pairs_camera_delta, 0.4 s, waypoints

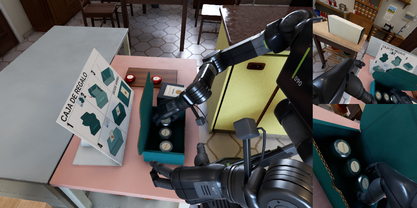R 40 73 830, -5 44 90, -97 17 -14, 48, tips 15 15 124, 23 79 125, 7 78 125, -10 43 56, -22 42 51. L 49 122 438, -17 -14 98, 92 -39 10, 96, tips 15 12 123, 24 -105 124, 6 -106 125, -10 -40 66, -21 -39 60. Base. Camera 687, -2 -70 -71

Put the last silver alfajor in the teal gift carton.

R: position x=+0 y=+0 z=+0 grip=-15 thumb thumb_x=-1 thumb_y=+14 thumb_z=-2 index index_x=-1 index_y=-7 index_z=-1 middle middle_x=+0 middle_y=-8 middle_z=-2 ring ring_x=+0 ring_y=-1 ring_z=+0 little little_x=+1 little_y=-1 little_z=+1 | L: position x=-27 y=+19 z=+46 rotation rx=+5.1 ry=-0.8 rz=+12.0 thumb thumb_x=+0 thumb_y=+0 thumb_z=+0 index index_x=+0 index_y=+0 index_z=+0 ring ring_x=+0 ring_y=+0 ring_z=+0 little little_x=+0 little_y=+0 little_z=+0 | base forward=+0 left=+0 turn_left=+0.0
